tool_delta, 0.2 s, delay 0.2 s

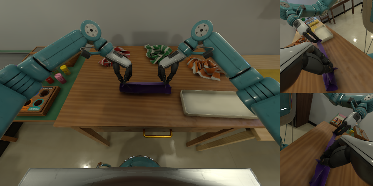R 120 363 322, -1 95 -31, -100 -1 0, 0, tips 14 38 125, 21 48 125, 2 46 125. L -72 362 323, 2 95 -31, -100 2 -1, 0, tips 14 -37 126, 22 -47 125, 4 -46 125. Base. Head 0 55. Camera 1291, 0 82 57, 100 0 0

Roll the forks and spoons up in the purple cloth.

R473497503500501500500t504529487i498483492m502491496 L471501502500501500500t504469487i496516492m501508495
